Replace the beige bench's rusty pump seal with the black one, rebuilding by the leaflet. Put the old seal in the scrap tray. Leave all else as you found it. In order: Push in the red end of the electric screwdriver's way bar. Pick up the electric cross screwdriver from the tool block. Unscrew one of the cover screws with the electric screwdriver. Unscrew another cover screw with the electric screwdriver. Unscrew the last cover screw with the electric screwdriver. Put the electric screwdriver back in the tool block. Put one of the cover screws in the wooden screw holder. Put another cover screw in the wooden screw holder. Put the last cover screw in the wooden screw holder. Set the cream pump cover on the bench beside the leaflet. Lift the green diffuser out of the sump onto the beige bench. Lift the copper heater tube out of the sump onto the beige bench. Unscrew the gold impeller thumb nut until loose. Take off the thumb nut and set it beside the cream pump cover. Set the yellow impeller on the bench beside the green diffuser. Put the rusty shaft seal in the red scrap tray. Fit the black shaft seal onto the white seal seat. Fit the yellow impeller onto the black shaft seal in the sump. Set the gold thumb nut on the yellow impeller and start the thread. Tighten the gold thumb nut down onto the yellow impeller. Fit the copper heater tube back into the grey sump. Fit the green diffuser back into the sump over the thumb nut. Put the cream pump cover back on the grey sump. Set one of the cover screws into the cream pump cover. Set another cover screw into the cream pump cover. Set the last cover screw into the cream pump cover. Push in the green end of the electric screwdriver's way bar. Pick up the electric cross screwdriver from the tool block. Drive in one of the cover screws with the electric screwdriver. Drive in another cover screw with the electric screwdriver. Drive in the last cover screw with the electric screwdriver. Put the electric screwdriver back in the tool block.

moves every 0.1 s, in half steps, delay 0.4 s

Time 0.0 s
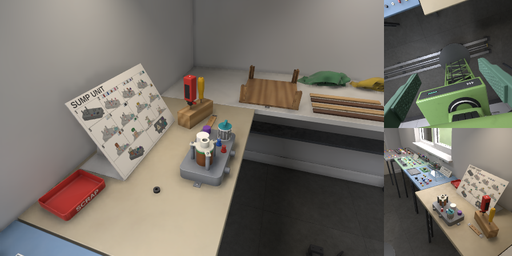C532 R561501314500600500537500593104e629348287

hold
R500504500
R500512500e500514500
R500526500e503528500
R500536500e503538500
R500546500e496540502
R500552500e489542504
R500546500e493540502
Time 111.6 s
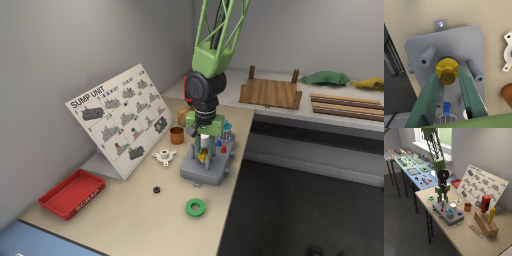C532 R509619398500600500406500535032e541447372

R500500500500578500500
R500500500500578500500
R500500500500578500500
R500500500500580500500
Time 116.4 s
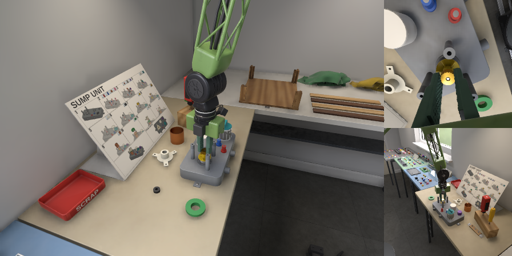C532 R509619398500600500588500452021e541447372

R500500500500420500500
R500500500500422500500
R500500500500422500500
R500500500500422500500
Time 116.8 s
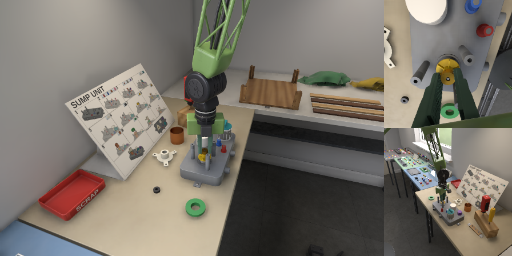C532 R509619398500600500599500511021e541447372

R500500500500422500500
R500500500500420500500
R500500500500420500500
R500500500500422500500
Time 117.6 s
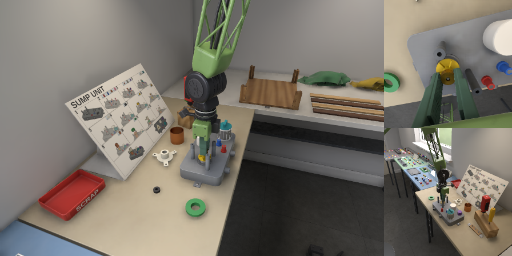C532 R509619398500600500524500597021e541447372

R500500500500422500500
R500500500500422500500
R500500500500422500500
R500500500500420500500
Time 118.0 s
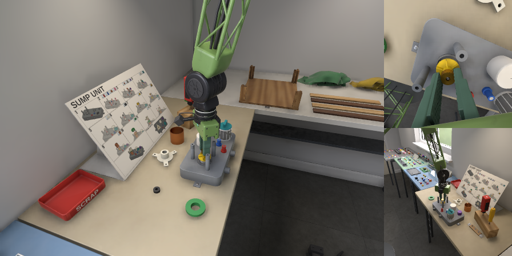C532 R509619398500600500463500593021e541447372

R500500500500420500500
R500500500500422500500
R500500500500422500500
R500500500500422500500
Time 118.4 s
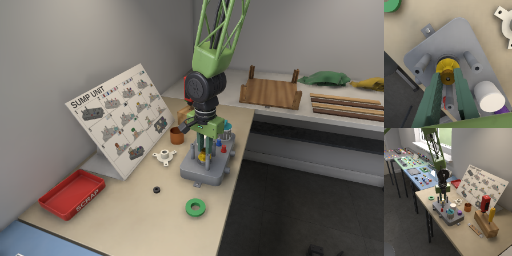C532 R509619398500600500417500556021e541447372

R500500500500428500500
R500500500500438500500
R500500500500458500500
R500500500500482500500
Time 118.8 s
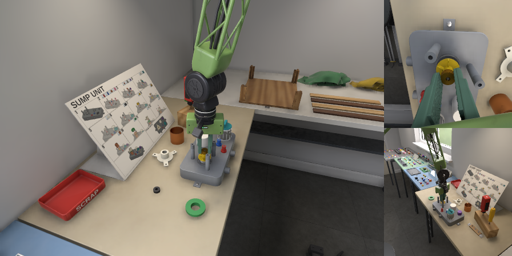C532 R509619398500600500400500498021e541447372

hold
hold
R500500500500500500511
hold
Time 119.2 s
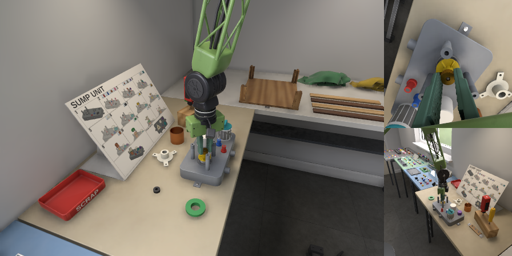C532 R509619398500600500409500460021e541447372

hold
hold
R500500500500504500500
R500500500500524500500
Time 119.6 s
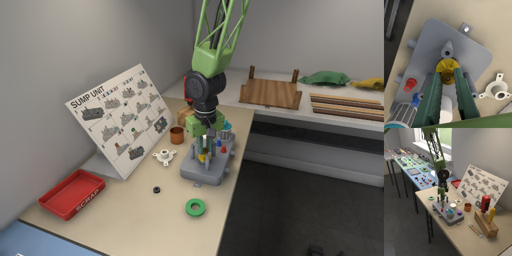C532 R509619398500600500409500459025e541447372

R500500500500546500500
R500500500500564500500
R500500500500574500500
R500500500500578500500
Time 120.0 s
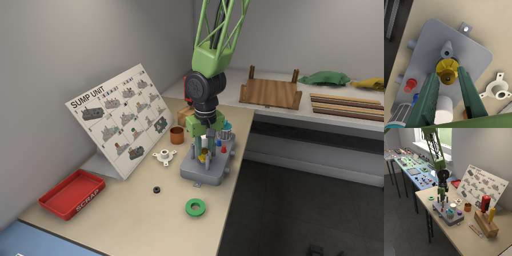C532 R509619398500600500407500463032e541447372

R500500500500580500500
R500500500500580500500
R500500500500578500500
R500500500500578500500
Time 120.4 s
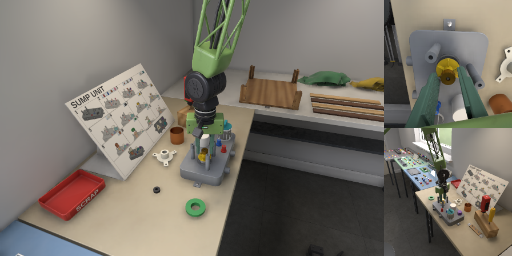C532 R509619398500600500401500512032e541447372

R500500500500578500500
R500500500500578500500
R500500500500578500500
R500500500500578500500
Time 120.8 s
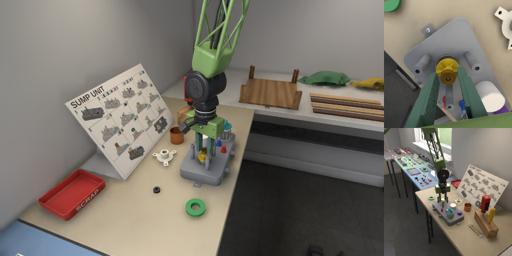C532 R509619398500600500426500567032e541447372

R500500500500580500500
R500500500500580500500
R500500500500578500500
R500500500500578500500
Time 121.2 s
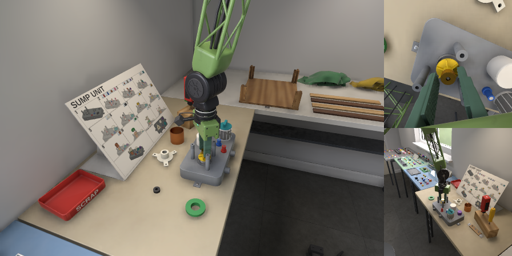C532 R509619398500600500478500597032e541447372

R500500500500578500500
R500500500500578500500
R500500500500580500500
R500500500500580500500
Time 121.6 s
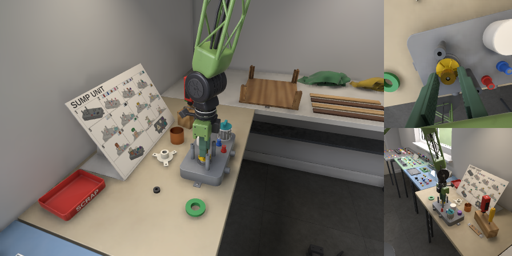C532 R509619398500600500538500593032e541447372

R500500500500578500500
R500500500500578500500
R500500500500578500500
R500500500500578500500
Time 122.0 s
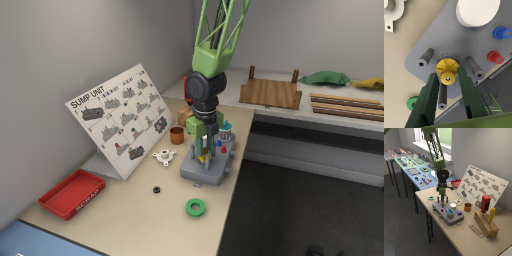C532 R509619398500600500584500554032e541447372

R500500500500578500500
R500500500500578500500
R500500500500580500500
R500500500500580500500
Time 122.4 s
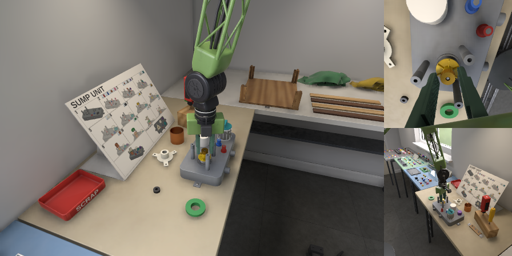C532 R509619398500600500600500496032e541447372

R500500500500578500500
R500500500500578500500
R500500500500578500500
R500500500500578500500
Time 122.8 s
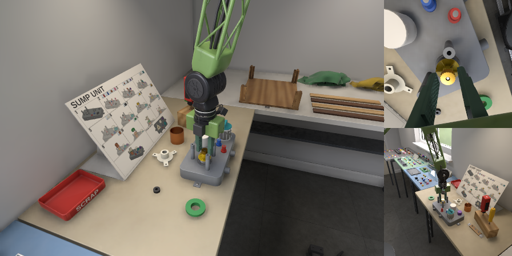C532 R509619398500600500580500439032e541447372

R500500500500578500500
R500500500500572500500
R500500500500562500500
R500500500500542500500
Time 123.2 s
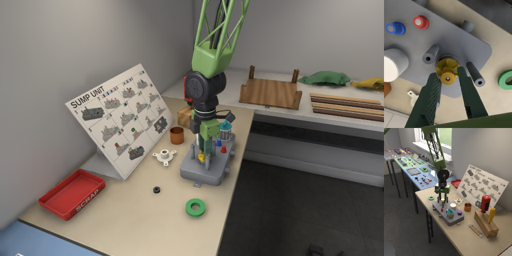C532 R509619398500600500531500405032e541447372

R500500500500518500500
R500500500500504500480
hold
hold
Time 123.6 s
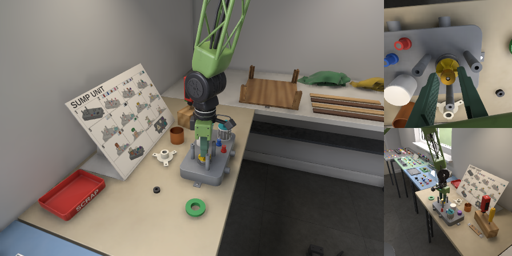C532 R509619398500600500480500402032e541447372

hold
hold
hold
R500500500500488500500
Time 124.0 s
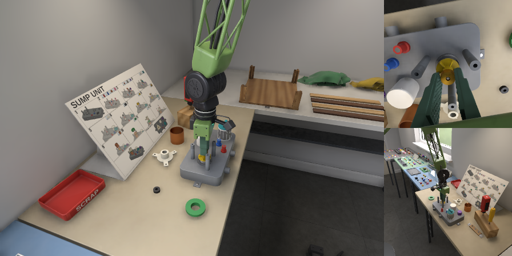C532 R509619398500600500476500403021e541447372

R500500500500464500500
R500500500500442500500
R500500500500430500500
R500500500500424500500
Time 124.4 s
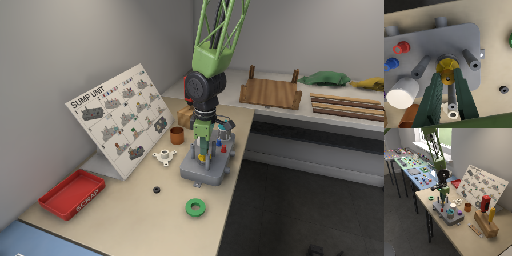C532 R509619398500600500477500403020e541447372

R500500500500422500500
R500500500500422500500
R500500500500422500500
R500500500500420500500
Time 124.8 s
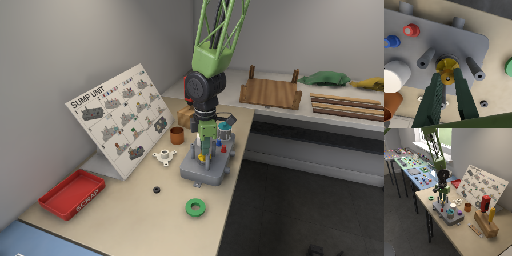C532 R509619398500600500523500403020e541447372

R500500500500420500500
R500500500500422500500
R500500500500422500500
R500500500500420500500
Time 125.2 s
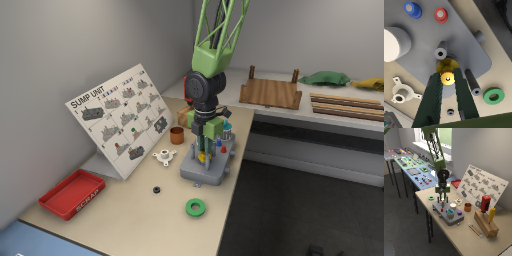C532 R509619398500600500575500433020e541447372

R500500500500420500500
R500500500500422500500
R500500500500422500500
R500500500500422500500
